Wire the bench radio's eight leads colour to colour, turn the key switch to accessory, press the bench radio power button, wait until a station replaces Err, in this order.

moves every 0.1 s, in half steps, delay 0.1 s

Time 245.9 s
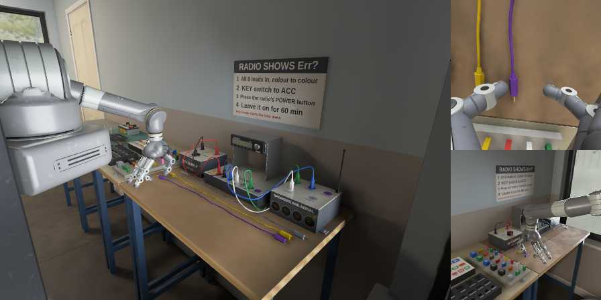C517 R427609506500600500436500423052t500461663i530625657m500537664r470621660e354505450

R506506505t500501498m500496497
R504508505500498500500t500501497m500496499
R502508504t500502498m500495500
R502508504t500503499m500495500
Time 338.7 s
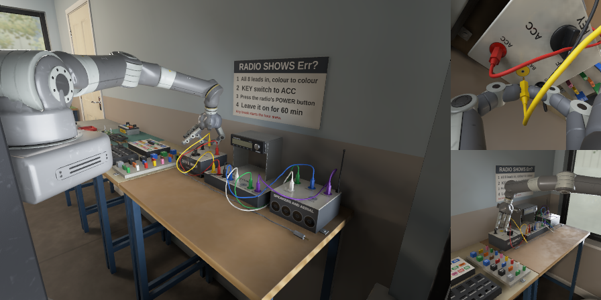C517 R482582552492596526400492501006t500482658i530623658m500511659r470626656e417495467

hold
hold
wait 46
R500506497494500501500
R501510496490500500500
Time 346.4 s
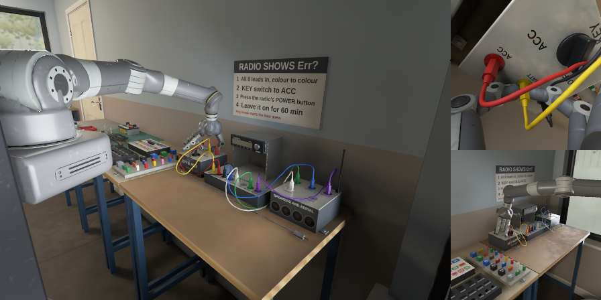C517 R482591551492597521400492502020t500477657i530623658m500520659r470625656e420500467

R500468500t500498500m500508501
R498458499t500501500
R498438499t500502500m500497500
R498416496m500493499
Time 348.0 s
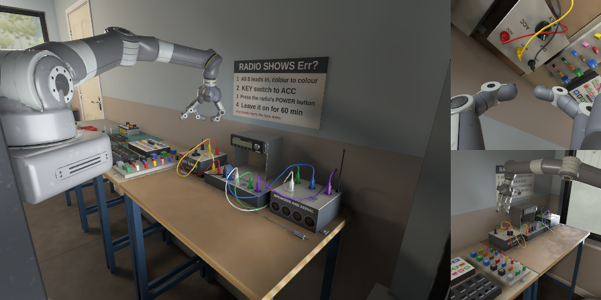C517 R479553548492597521400492500027t500474658i530623658m500524660r470625657e414477464

R415532450496480495500t500483511m500519512
R405538440494478495500
R401542435492478494500
R400544436492476494500
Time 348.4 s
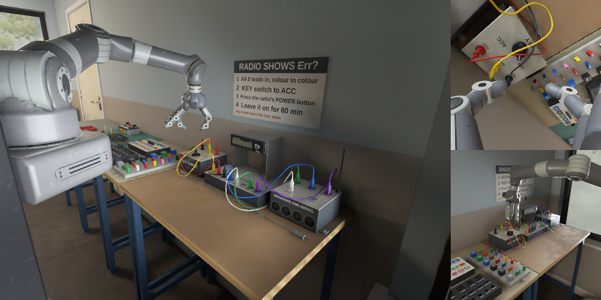C517 R458561535493598517401495484062t500457668i530623658m500543672r470625657e389475461

R399542438492474494500t500499501e395510473
R403542439491474496500e405514470
R418542452489468494500e421522472
R432542471489462491500e442530481
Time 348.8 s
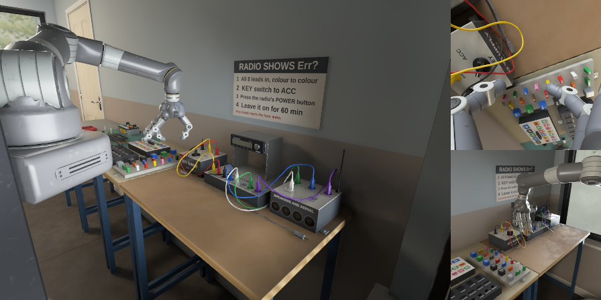C517 R438570522495599510407499463064t500456670i530623658m500543672r470625657e367478455

R452550491489458491500t500499500
R470558507489458491500t500499500
R491570521489468494500
R509580527494482498500
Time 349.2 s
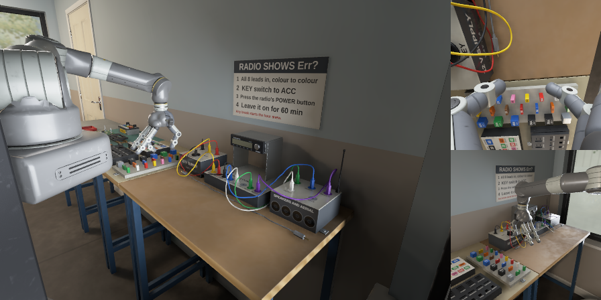C517 R431583523500600501422500438064t500455670i530623658m500543672r470625657e364488455

R524572511498492499500
R533554490501496498500e514538511
R531536476e508526506
R528522473e505514504
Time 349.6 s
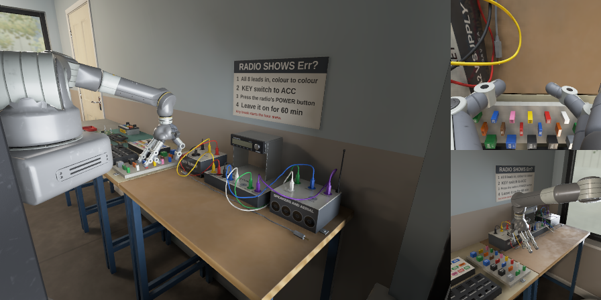C517 R437596522500600500425500434064t500455670i530623658m500543672r470625657e368497458

R517510485e503504502
Re499504502
hold
hold
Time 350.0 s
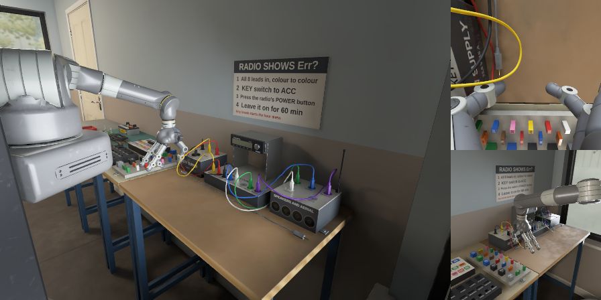C517 R439597520500600500425500434064t500455670i530623658m500543672r470625657e368497458

R501502498
hold
hold
R501498498
hold
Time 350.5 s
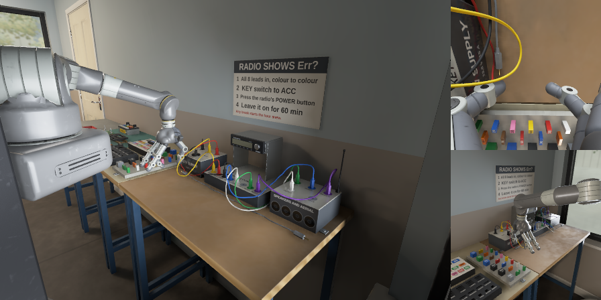C517 R439597520500600500425500434064t500455670i530623658m500543672r470625657e368498458

hold
hold
R505502506509520504500
R509506514521540509500
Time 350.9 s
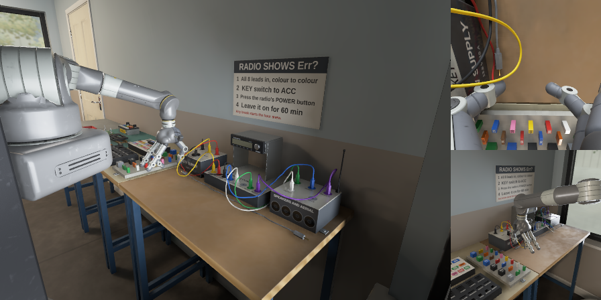C517 R439597521499600503421501439064t500455670i530623658m500543672r470625657e368497459

R514508518530552510500
R514508518531556512500
R512508517531558512500e489492494
R513508520531558512500
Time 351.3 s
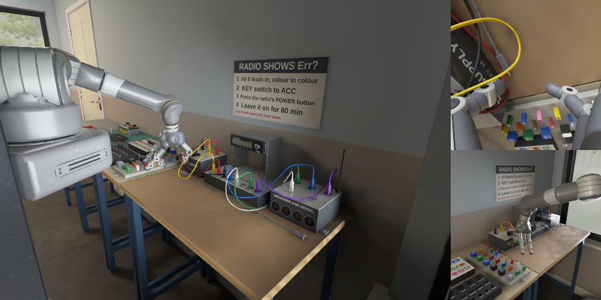C517 R442599525497597524404503472064t500456670i530623658m500543672r470625657e368493458

R514510518531558512500
R515514517530556510500
R513518513524544508500e492508497
R511524506517530508500e496516499
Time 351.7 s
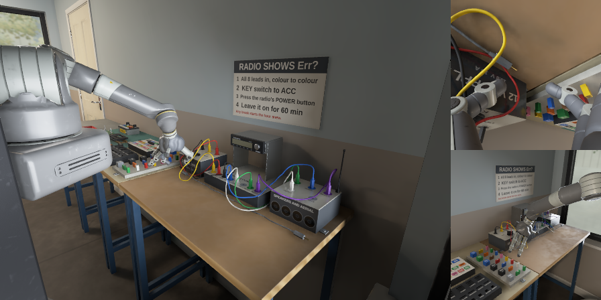C517 R444601530506588546402497518063t500456670i530623658m500543672r470625657e364493456

R512530497511516506500t500498501e506518505
R512530494e508522506
R509526492
R506524492t500497500
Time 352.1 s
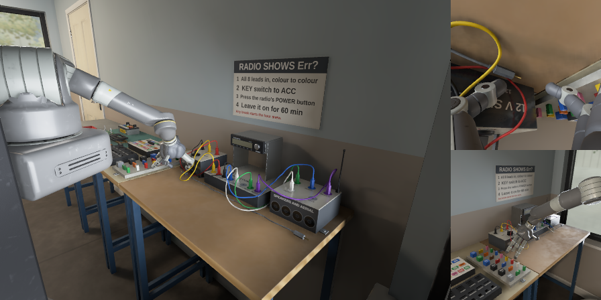C517 R446607529508586550403495525064t500456670i530623658m500543672r470625657e365497457

R499516492497494500500
R491506486493486500500
R484504478490478497500
R482506474486472495500
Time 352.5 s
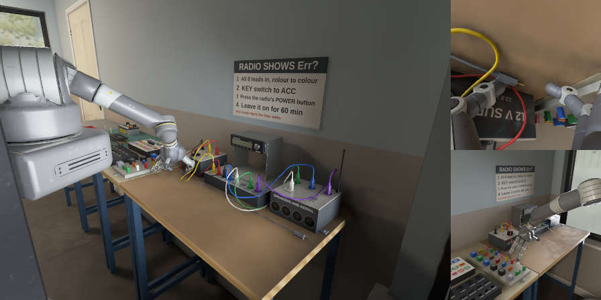C517 R445609526505588547401497516066t500454670i530623658m500543672r470625657e364498457

R483506472482464494500
R485504471479458494500e502510501
R487504470478454493500t500501500
R489506469477452490500
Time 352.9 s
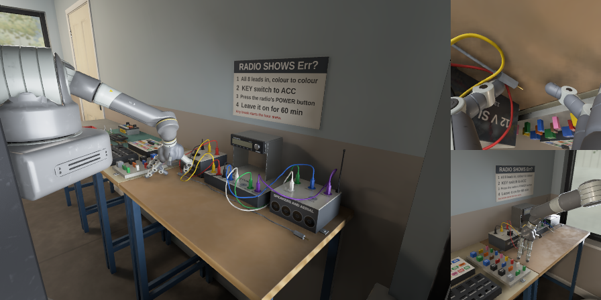C517 R442609520499593536400503491065t500453670i530623658m500542672r470625657e364499457

R490506467477450490500t500502500
R491506466477448490500t500503500m500503501e496520499
R494506468476446489500e491526496
R496504466474442488500t500502500m500505502e492530494
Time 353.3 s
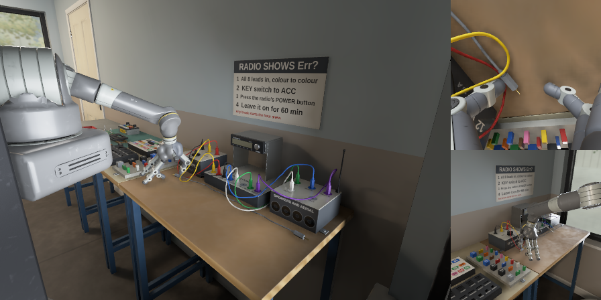C517 R440609513495598520411505454061t500455670i530623658m500539671r470625657e364501457

R498502466476442489500m500506502e489530494
R501498473479446489500t500502500
R503486487486464492500t500501499
R502470504494482495500t500502499m500501500
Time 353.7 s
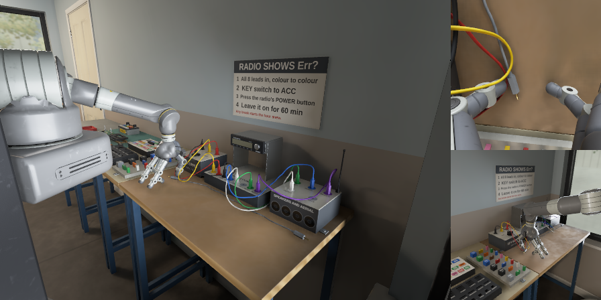C517 R440608507499600501439501421064t500457670i530623658m500544673r470625657e362507456

R499458512t500500499m500499500
R493452515t500498501m500498500
R494468511
hold
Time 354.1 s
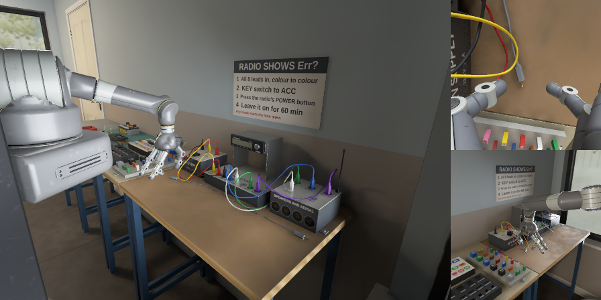C517 R439599509500600500441500419064t500456670i530623658m500543673r470625657e362502455

hold
hold
R500500500
hold
R499502502
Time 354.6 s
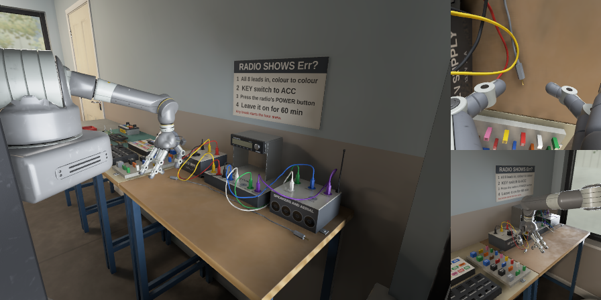C517 R439600510500600500441500419064t500455670i530623658m500543673r470625657e362502455

hold
hold
hold
R504512491500488500500t500504495i500502498m500495493
R507522485500476500500t500505492
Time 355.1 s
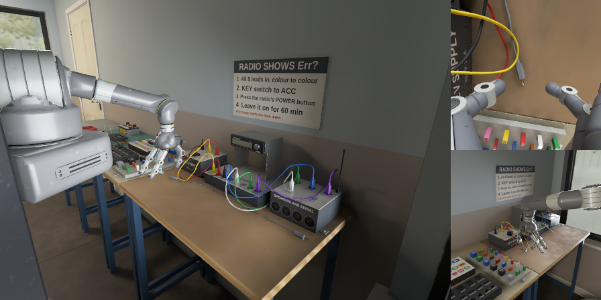C517 R439600510500600500442500419064t500455670i530623659m500543672r470625657e362503455

R503526487500472500500t500505492m500496492
R499526494500474500500m500496493
R500522500500480500500m500496494
R499518504500486500500t500501498m500495497
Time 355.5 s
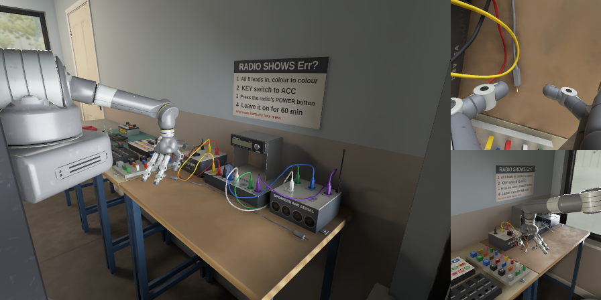C517 R440606507500600500459500409050t500462661i530622659m500535662r470625657e362507455

R501516506t500501497m500496499
R502516504500498500500t500502498m500495500
R505516504t500503499m500495500
R508516503t500504500m500495500
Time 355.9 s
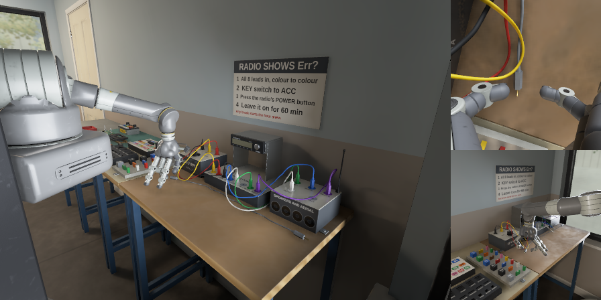C517 R440609508500600500464500407044t500463658i530622659m500531660r470625657e362509456

R510512503m500495500
R512510501t500503500m500495500
R512508501t500506500m500495500
R509506502m500495500e506512502
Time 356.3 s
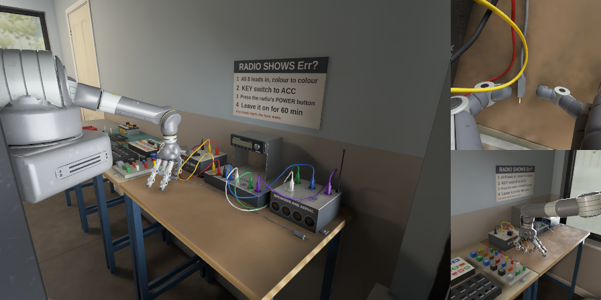C517 R442612509500600500464500407033t500467658i530622659m500524660r470625657e365511457

R506504502t500505500m500495500
R506504502t500504500m500495500
R505502504t500504500m500495500
Rt500504500m500495500
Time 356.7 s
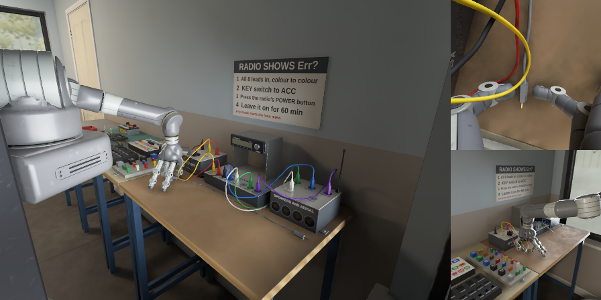C517 R444613510500600500464500407023t500472658i530622659m500519660r470625657e366512457

R502502504t500504500m500495500
R502502504t500505500m500495500
Rt500505500m500495500
Rt500505500m500495500
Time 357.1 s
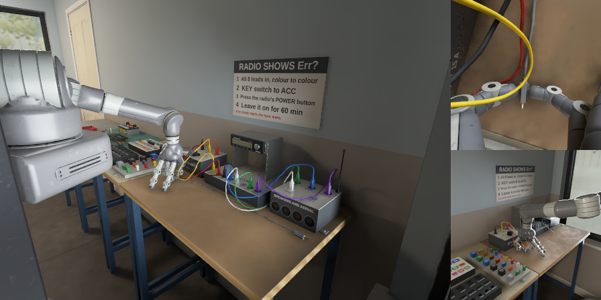C517 R444613511500600500464500407012t500477658i530622659m500513660r470625657e367512458

Rt500501500m500499500
Rt500502499i500501499m500496498r500498502
R501502498t500504498i500498501m500494497r500494505
R500500497i500496503r500493506
R498496493i500496503r500493506
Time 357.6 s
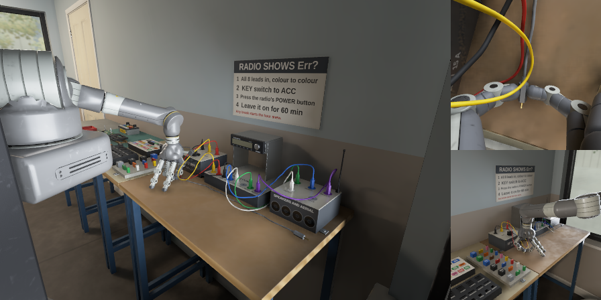C517 R444613511500600500464500407009t500479658i530621660m500511660r470623658e367512458

R491492486500502500500i500497502r500492506
R483490477
R468488463500504500500t500504499i500501500m500495498
R459488448500508500500t500505498i500501499m500494497r500494504
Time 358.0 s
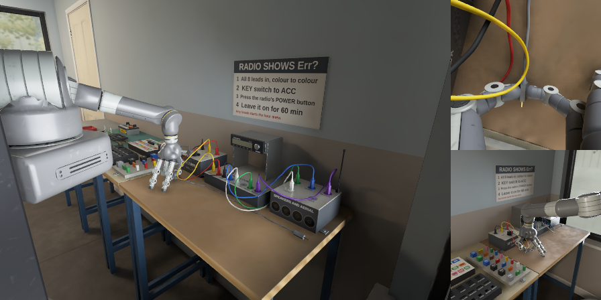C517 R441611506500600500463500407006t500480658i530612668m500509659r470613666e361510455

R449488438500510500500i500500499m500493497r500492505e435484460
R444490432500510500500t500505498i500496503m500492496r500492505e434490455
R439496425500510500500t500505498i500492505r500492504
R433500423500510500500i500492505r500493504
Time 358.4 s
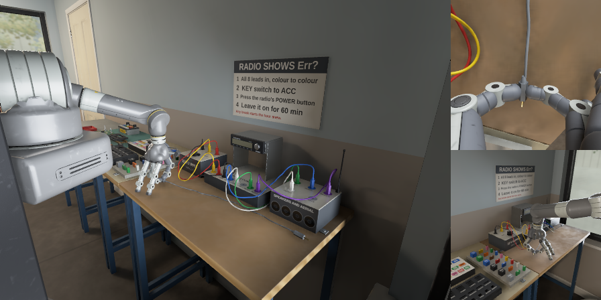C517 R430609492500600501456501410005t500481658i530611668m500509660r470605671e346506445

R431502422499512502500i500496503r500493503e433480439
R434502425497512500500i500496502r500494503e442484438
R450508437497508500500e455490450
R471512453499506502500i500502499r500497501e473498469
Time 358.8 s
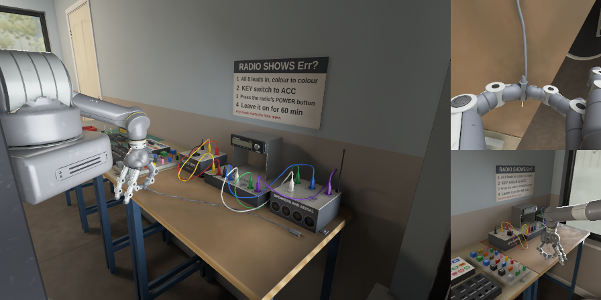C517 R415609475500600501448501414005t500481658i530604673m500509660r470597675e333502431

R489518471e490504490
R500518490
hold
R501504498
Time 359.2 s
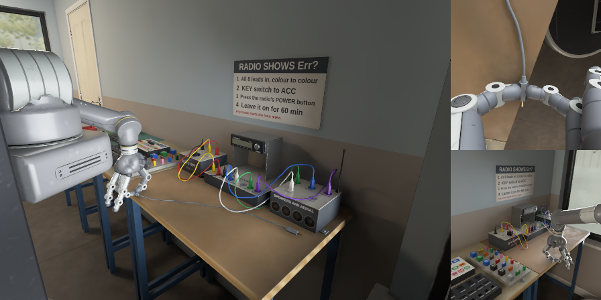C517 R413612470500600501447500415005t500481657i530605672m500509660r470594676e332503430

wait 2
Rt500503499i500501499m500496498
R500504497t500500501i500501500m500499500
R500504497501500498500t500498500m500501500
R498506496505500496500t500497500i500501499m500503500
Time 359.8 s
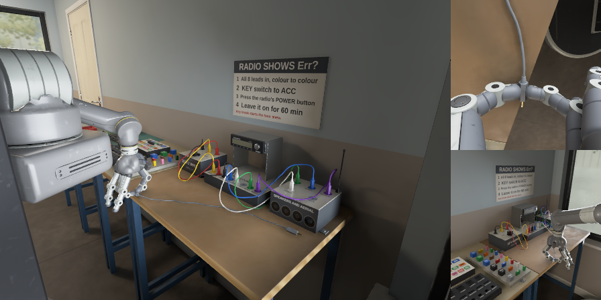C517 R413612470500600501447501415006t500480658i530605672m500509660r470594676e332503430

R498508496514500491500t500496499m500505500
R498510496522500484500t500496500i500498501m500505500
R498510496530500480500i500498502
R501510496534500478500t500497501e449552398
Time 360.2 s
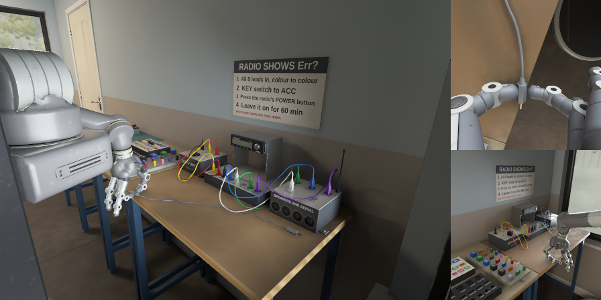C517 R412614470511598517448520417015t500476657i530604672m500514659r470594676e324508417

R502508497533500480500
R504508498529500482500i500502499
R504506501516500489500
R503502500505500496500
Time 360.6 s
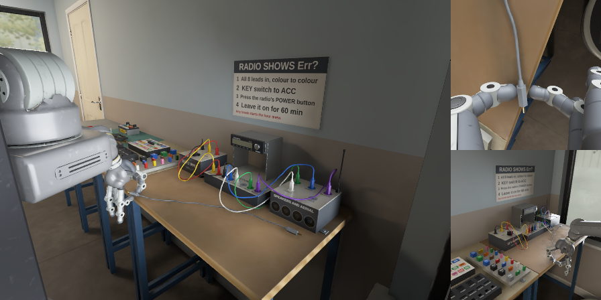C517 R413615470522591535451541423017t500474657i530605672m500515660r470594676e318517401

Rt500500501
hold
Rt500506501i500516487m500497500r500530481
Rt500507501i500518485m500496501
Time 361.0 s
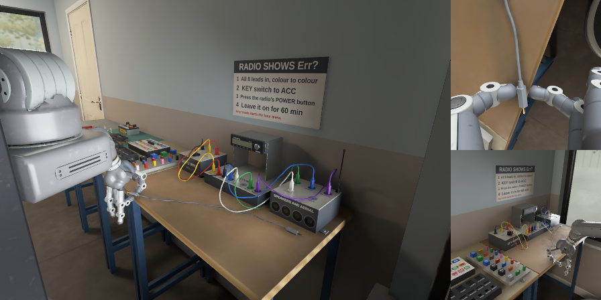C517 R413615470523590536451543424016t500475658i530609670m500515660r470601673e317518399

hold
R500504500t500506500m500501500
Rt500506499m500500499
Rt500506499
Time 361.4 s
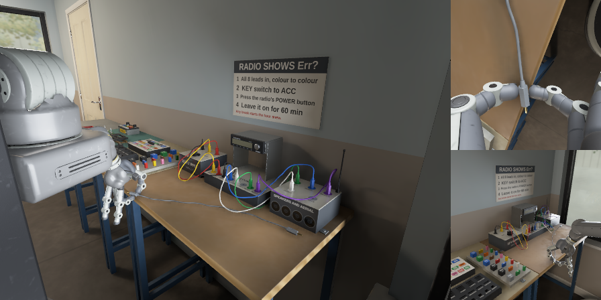C517 R413614470523590536451543424014t500478659i530619662m500515661r470624657e317518399

Rt500506499
hold
Rt500506499
Rt500503499m500499499
Rt500503498i500505495m500495498r500499501
Rt500504498i500502498m500494497r500494505
Ri500501499r500493506
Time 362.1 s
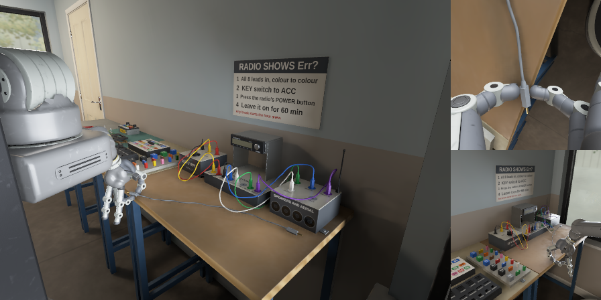C517 R413614470523590536451543424013t500479658i530619662m500515660r470624658e317518399

R498496496i500500499r500492506
R496486495496504502500i500501499r500493506
R498480493491520506500t500504498i500501499m500496498r500493505
R499482489484540511500t500504498i500501499m500495498r500494504e511418551
